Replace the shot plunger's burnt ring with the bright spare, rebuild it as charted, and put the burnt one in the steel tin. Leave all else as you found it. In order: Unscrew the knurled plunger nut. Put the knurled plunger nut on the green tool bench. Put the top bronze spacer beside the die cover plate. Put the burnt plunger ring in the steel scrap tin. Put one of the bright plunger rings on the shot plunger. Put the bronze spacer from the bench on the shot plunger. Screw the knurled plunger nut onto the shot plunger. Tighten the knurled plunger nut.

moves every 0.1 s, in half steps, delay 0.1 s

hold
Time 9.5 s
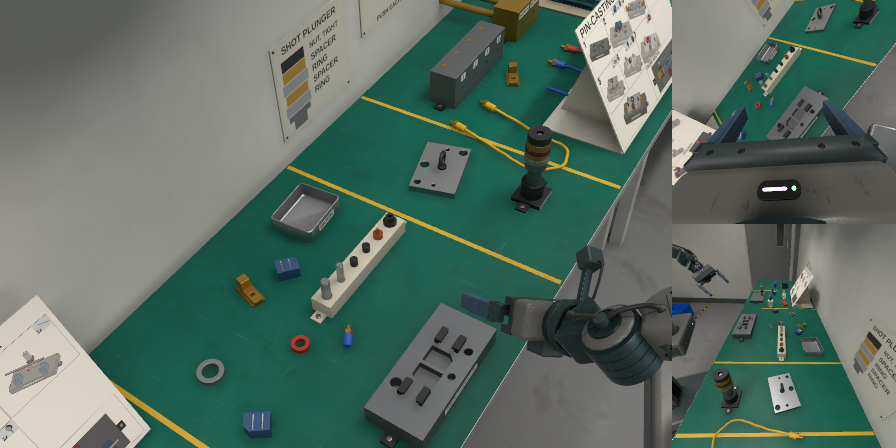C546 R537714412458556571589541520110e637633370

Re499498508
Re496494519
hold
hold
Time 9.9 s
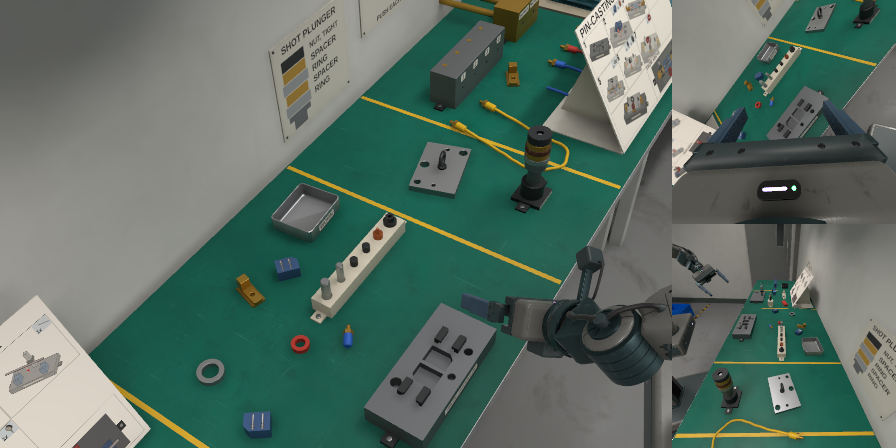C546 R537714412458556571589541520110e636633372

hold
B500500498
B501500492
B503500482
B504500469
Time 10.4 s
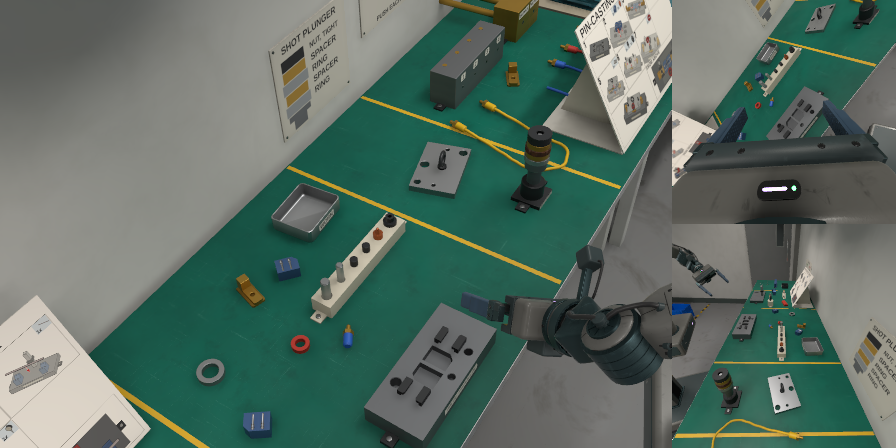C546 R538714413459556572589541519110e635633372

R498500502 B505500458
R500500502 B507500449
R500500502 B508500441
B509499433
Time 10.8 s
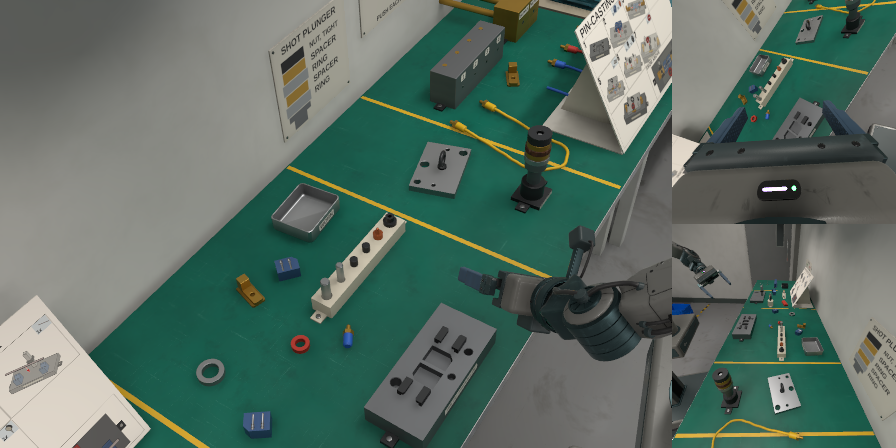C546 R539714429470556577591541506110e630633374

B510499426
R500500502 B511499422
R500500502 B511499419
B512499417
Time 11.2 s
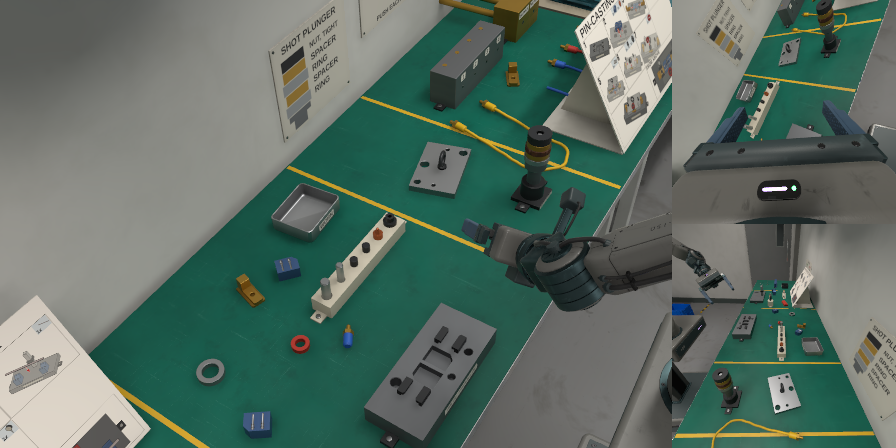C546 R544714449485556582591541488110e622633378

B512499417
B511499418
B510499420
B510499425
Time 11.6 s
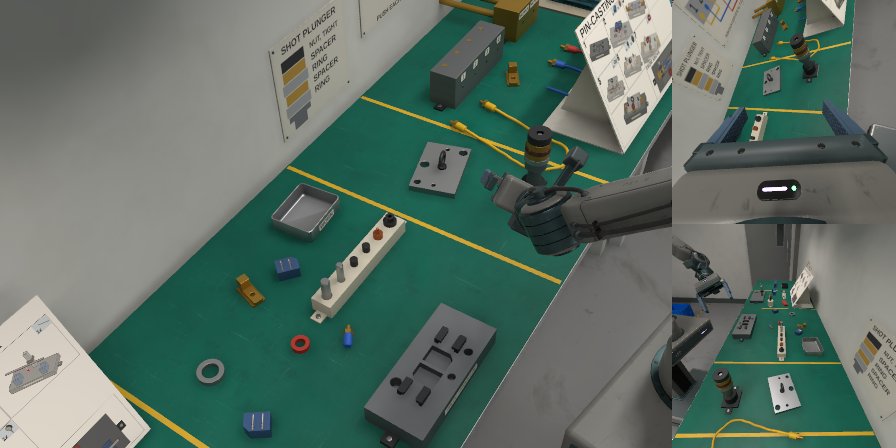C546 R556714472505556583585541467110e616633384

B510499431
B509499439
B507499447
B506500456
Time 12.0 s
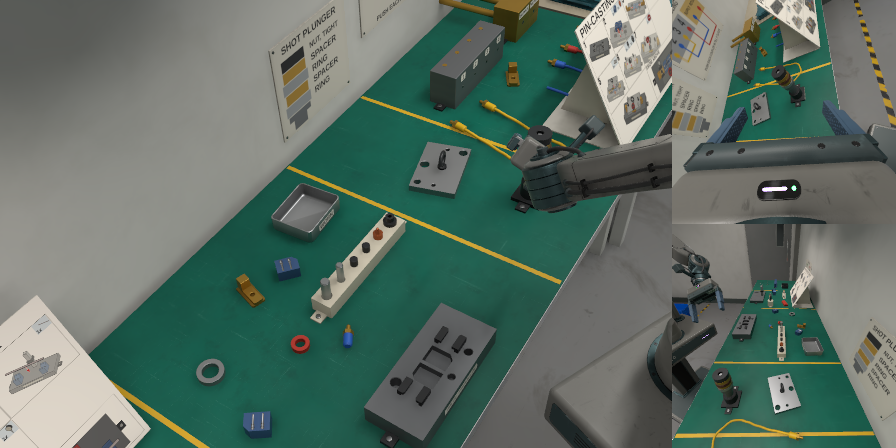C546 R571714489522556580576541450110e611633390

R500500498 B505500466
B503500477
B501500488
R498498498
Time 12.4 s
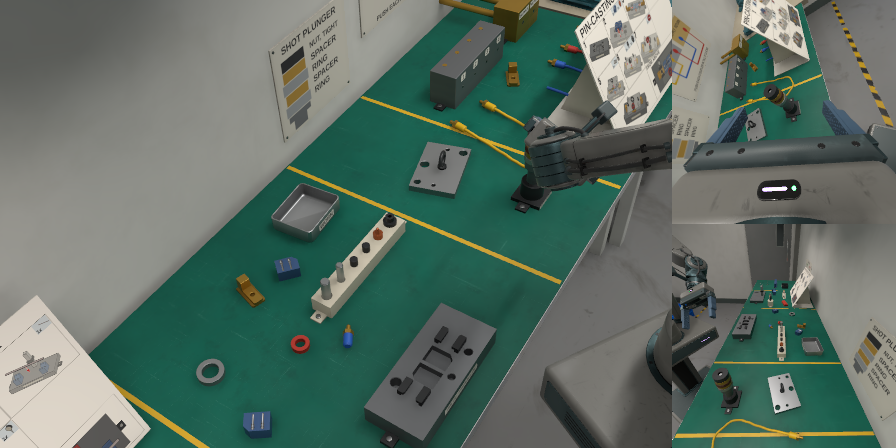C546 R577714494528556578572541444110e610633393

hold
hold
hold
hold
R500500502500502504500
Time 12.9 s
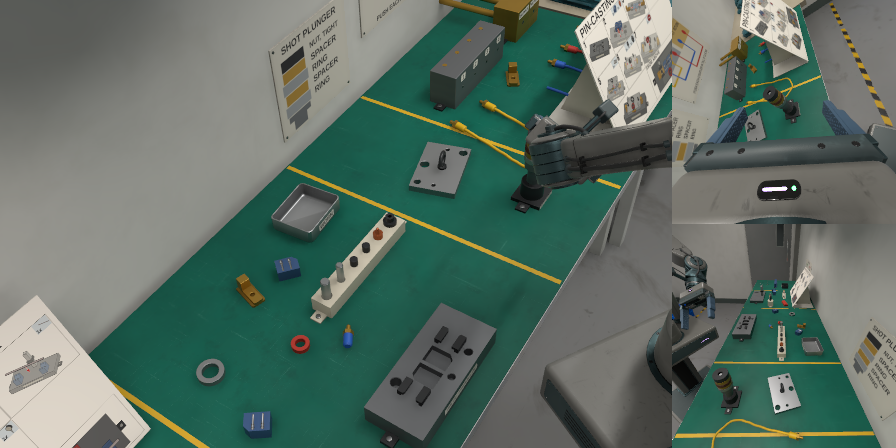C546 R577714494528556578572541444110e610633393

R502498504499510512500
R503496508500520522500e508494515
R505494511500530534500e515492526
R506496515499538544500e518492532
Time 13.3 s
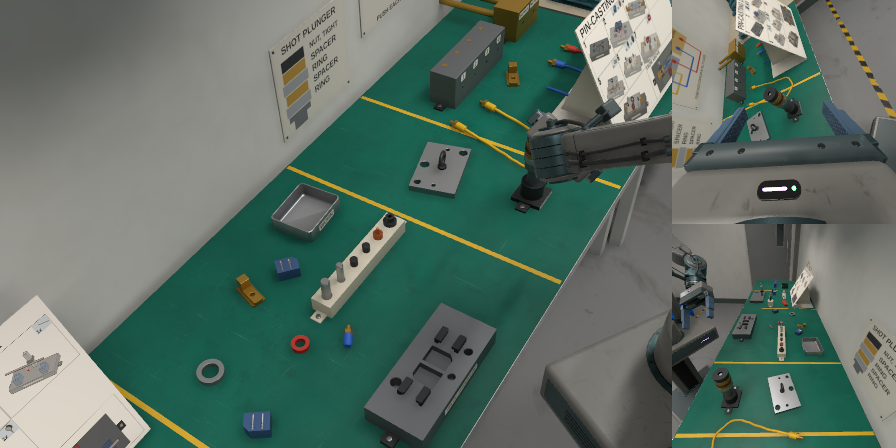C546 R577713495529559575561549438110e611632396

R508496517500548552500e518492538
R508498521499560561500e517490546
R511500525497570565500e516492555
R509504529497580567500e513494561
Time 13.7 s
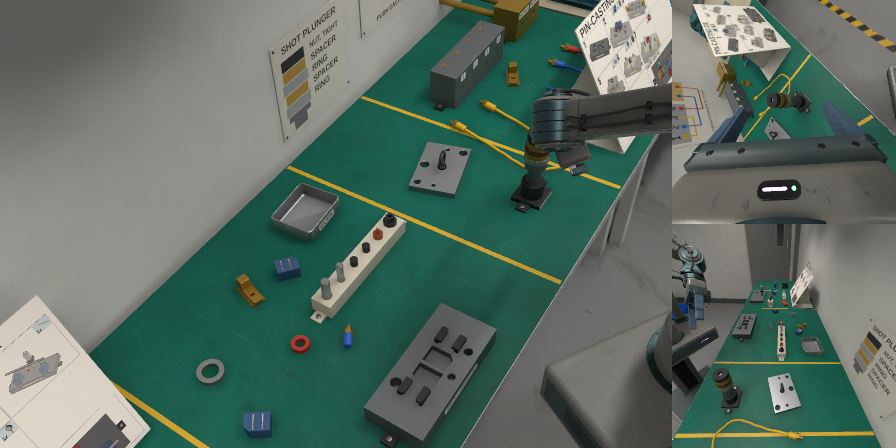C546 R579712499529572563511563423110e615630405

R507508529495588567500e509496565
R506510532493596565500e504498568
R506514534493602559500e498500571
R502516536492606555500
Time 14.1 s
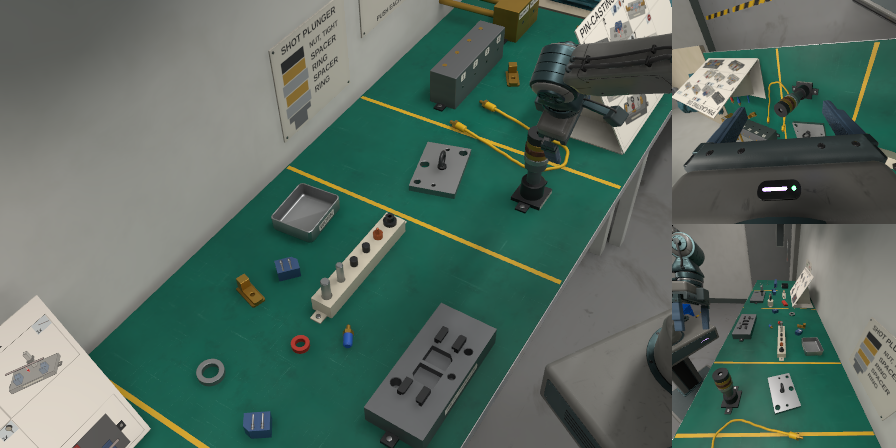C546 R581715506526589538427544447110e616629419

R496516537491608549500
R496514539491610543500e479508565
R492512539492608537500e470510560
R486510540493608531500e466514554
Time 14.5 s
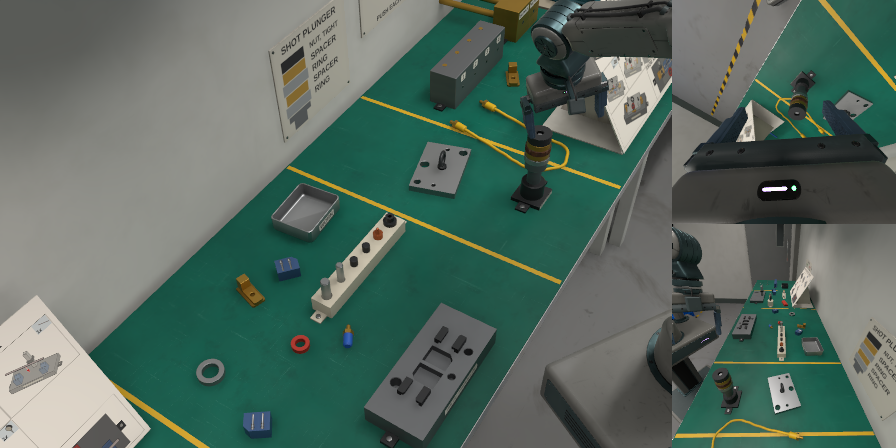C546 R580718513518597518402517506110e612631432

R489506542493602525500e465516550
R489504542494592521500e465516544
R484498538496584517500e464514536
R484496534495576513500e465514530
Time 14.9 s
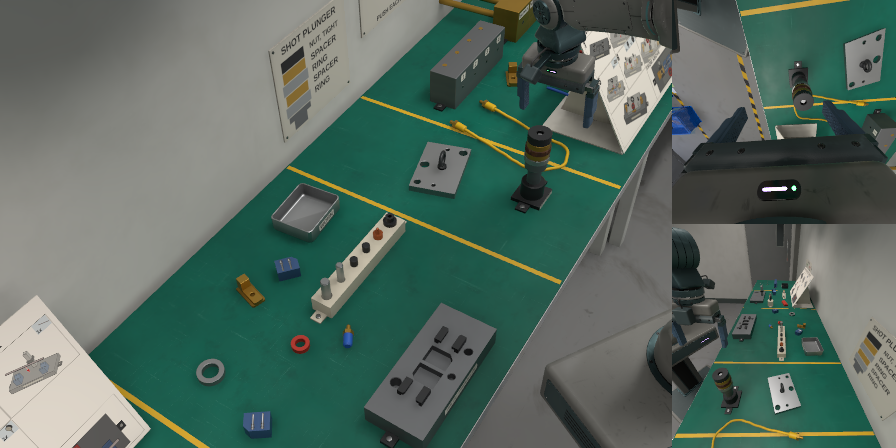C546 R578719521508600504429503570110e604634442

R485494532497566510500e466514522
R487494528499554508500e472512515
R486494522501542506500e477510511
R490494515500532504500e483508508
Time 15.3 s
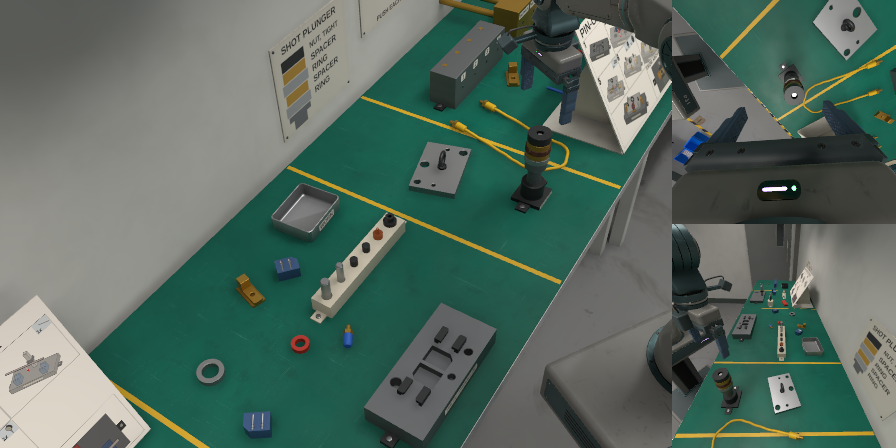C546 R574718528502600500467501594110e598637446

R495496511500520504500e489504505
R497498506500510502500
hold
R500500500
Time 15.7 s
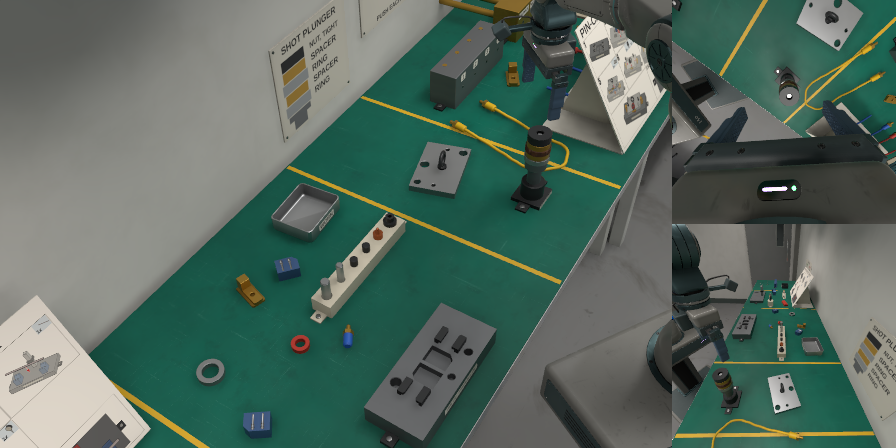C546 R573717530500600500480500598110e596638447

hold
hold
R502502502500514500462
R504504504500534500500
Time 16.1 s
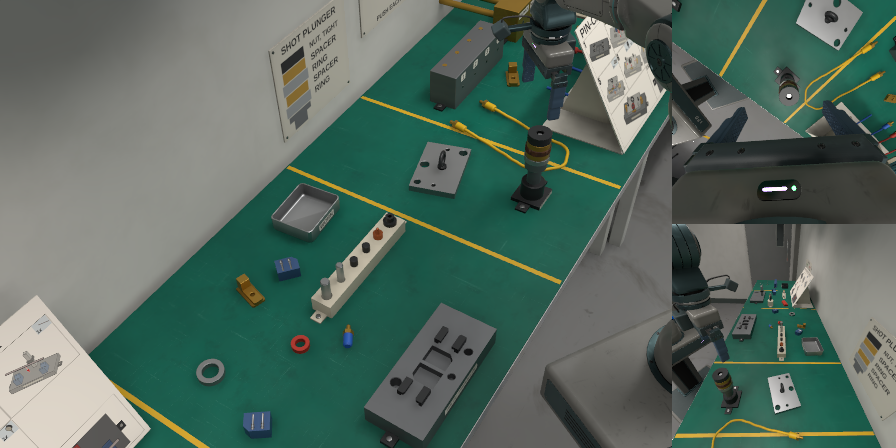C546 R573717530500600500483500599092e596638447

R507506505500558500500
R509508507500576500500
R509508509498588500500
R509508509498590500500
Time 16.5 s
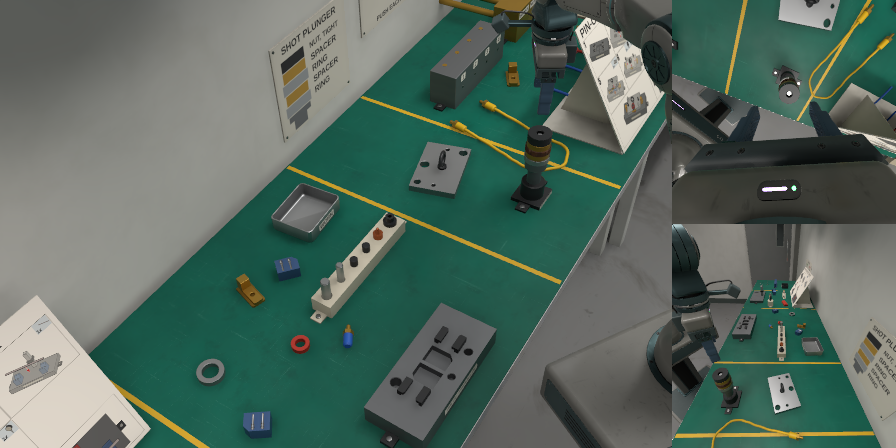C546 R575718531500600500534500594072e594639447

R509508507500588500500
R509508507500582500500
R507506505500562500500
R505504506500540500500
